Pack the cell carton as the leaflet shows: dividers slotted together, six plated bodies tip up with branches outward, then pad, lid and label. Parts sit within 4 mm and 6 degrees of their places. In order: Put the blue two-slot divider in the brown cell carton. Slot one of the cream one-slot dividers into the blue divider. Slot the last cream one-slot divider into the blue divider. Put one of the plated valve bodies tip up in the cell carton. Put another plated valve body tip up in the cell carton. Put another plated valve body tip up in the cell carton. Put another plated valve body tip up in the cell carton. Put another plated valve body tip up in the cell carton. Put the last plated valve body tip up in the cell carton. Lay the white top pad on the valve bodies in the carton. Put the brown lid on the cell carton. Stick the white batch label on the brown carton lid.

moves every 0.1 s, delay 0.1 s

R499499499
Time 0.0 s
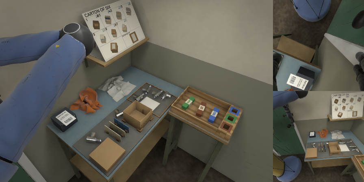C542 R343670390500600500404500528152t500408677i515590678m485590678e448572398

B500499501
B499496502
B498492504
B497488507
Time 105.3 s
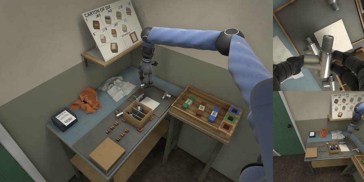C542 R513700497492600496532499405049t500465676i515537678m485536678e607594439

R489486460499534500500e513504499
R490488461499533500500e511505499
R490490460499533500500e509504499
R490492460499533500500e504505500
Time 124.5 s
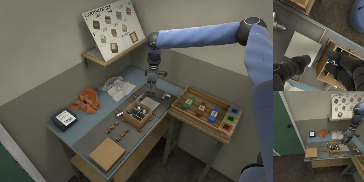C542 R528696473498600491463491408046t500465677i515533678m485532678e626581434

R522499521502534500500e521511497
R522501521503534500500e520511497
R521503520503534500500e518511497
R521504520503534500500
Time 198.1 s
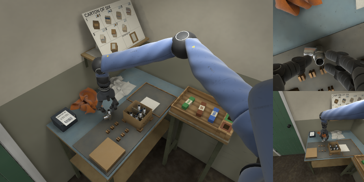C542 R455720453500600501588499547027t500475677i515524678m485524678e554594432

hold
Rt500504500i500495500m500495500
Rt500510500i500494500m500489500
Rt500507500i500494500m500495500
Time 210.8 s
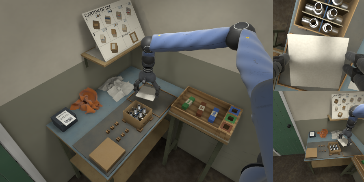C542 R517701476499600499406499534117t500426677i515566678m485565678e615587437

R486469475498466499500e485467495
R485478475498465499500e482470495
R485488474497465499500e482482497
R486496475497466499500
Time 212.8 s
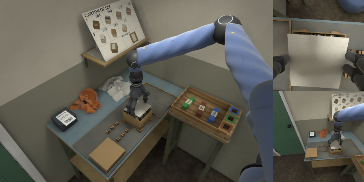C542 R504711448506600496439500421117t500426677i515566678m485565678e597579437

R500504498500500498500
R498504500
R498503500
R499502499499499500500
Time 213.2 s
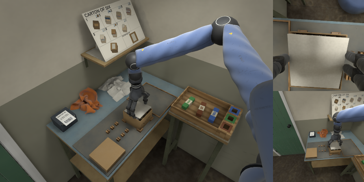C542 R504713449508600496439501421117t500426677i515566678m485565678e595580437

hold
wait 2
R499499499t500506501i500496500m500496500
Rt500501500i500500501m500500501
Rt500498500i500501500m500501500
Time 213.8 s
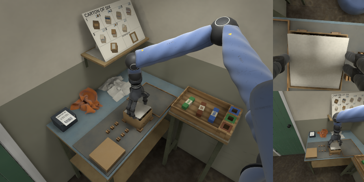C542 R504714449508600495439500421118t500426677i515567678m485566678e594581437

Rt500497500i500502500m500503500
R500497498t500496500i500503500m500503500
Rt500494500i500508500m500510500
R500498499t500497500i500509500m500510500
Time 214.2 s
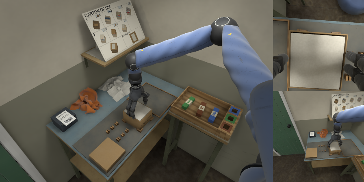C542 R504713449507600495439500421125t500422677i515570678m485569678e595581437

hold
Rt500501500
Rt500501500
R500497498
R500491498
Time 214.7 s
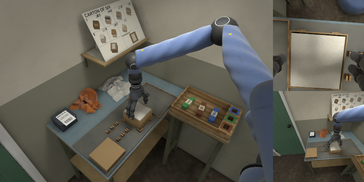C542 R504714449508600495439500421135t500420677i515577678m485578678e595581437

R498485497
R493484489501493500500
R487487480501485500500e488490498
R479493469501478501500e479490497
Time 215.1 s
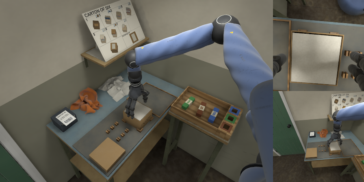C542 R502708446508600496446501416135t500420677i515577678m485578678e593577436

R474498462500473501500t500496500i500505500m500504500e475493497
R473501459500470501500t500490501i500513500m500509501e473496497
R473502460500470502500m500509501e472496496
R474503459500470502500t500494500m500508500e473497496
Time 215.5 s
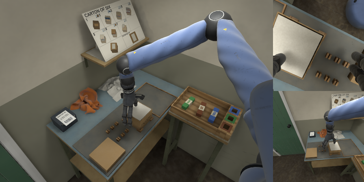C542 R492708432507600500479501402146t500415677i515584679m485583678e584573435

R474503459500470502500t500497500e471499495
R473504460499470502500e471500495
R473506460499470502500t500499500e470501494
R473508460499471502500e470504494
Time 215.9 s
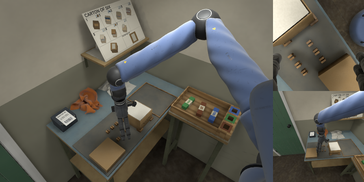C542 R480710414504600502526501404152t500408677i515590678m485591678e570571432

R474511461498471502500e469505493
R475515463498472502500
R477519466499475502500
R485521476499483501500
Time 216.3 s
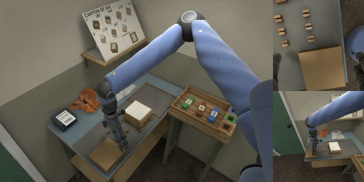C542 R469716397501600501566500425152t500408677i515590678m485591678e554573428

R492519487499491501500
R497510495
hold
hold
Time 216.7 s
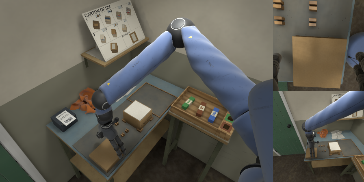C542 R464724390500600500578500438152t500408677i515590678m485591678e547578427

R500499498500500500500
hold
R500505499
R500510499
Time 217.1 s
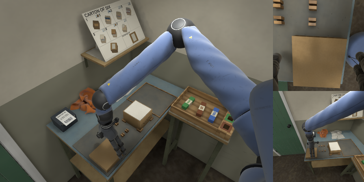C542 R464724390500600500578500438152t500408677i515590678m485591678e547578427

R499514498e495510500
R499516499e493511499
R500515499
R500512499500499500500
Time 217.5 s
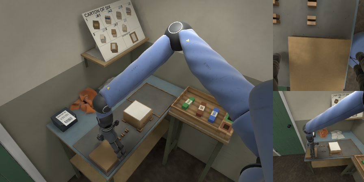C542 R464730390500600500578500438152t500408677i515590678m485591678e545582427

R500509499
R500505499
hold
hold
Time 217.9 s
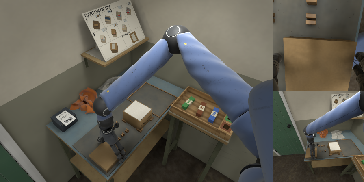C542 R464735390500600500579500438152t500408677i515590678m485591678e544585427

Rt500504500i500496500m500495500
Rt500512500i500488500m500488500
Rt500511499
Rt500509499i500490499m500490499
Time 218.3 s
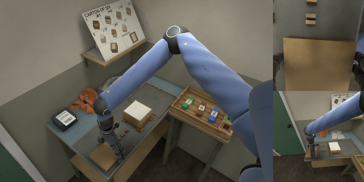C542 R464735390500600500579500438143t500417678i515582679m485582679e544585427

Rt500502500i500499500m500499500
Rt500501502i500499501m500499501
Rt500506503i500496502m500495502
Rt500510503i500492502m500491502
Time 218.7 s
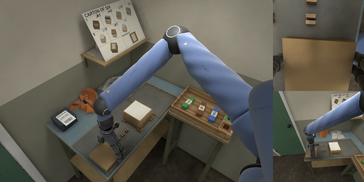C542 R464735390500600500579500438139t500418678i515579679m485579678e544585427

Ri500492502m500492502
Rt500512502i500490502m500490502
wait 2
R500493498m500490502
R501484500500501500500
R504470505500505500500
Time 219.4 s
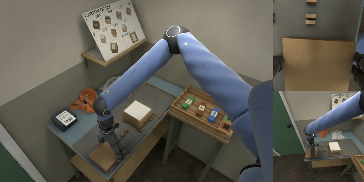C542 R464734390500600500579500438136t500420678i515579679m485579679e544585427

R509459512500510500500e522475503
R515459520500517500500
R520466527500522499500
R523473533500526499500
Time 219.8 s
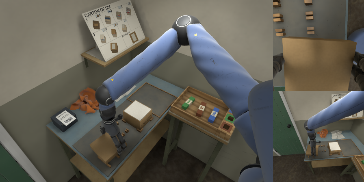C542 R469717398499600500565501424136t500420678i515579679m485579679e559573430

R525478536500528500500
R526482537500529500500e540497508
R527485537500530499500e536498506
R528488537500530499500e534502505
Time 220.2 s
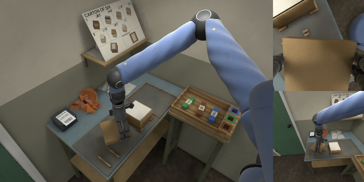C542 R479709412499600500531500405136t500420678i515579679m485579679e573572433

R528491538500530499500
R528493539501531499500
R528496539501531500500
R528498539501530500500e530509503
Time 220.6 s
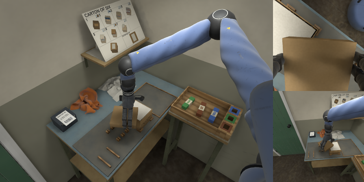C542 R492705430500600500484500401136t500420678i515579679m485579679e590573435

R527500537500529499500e525508502
R521503529500523499500e518510502
R514506519501516500500e511511502
R507504509501508500500e505506501
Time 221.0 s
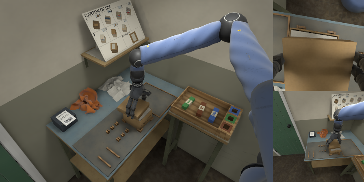C542 R504706448500600499442499419136t500420678i515579679m485579679e604578436

Re501504501
hold
hold
R503500496501500499500
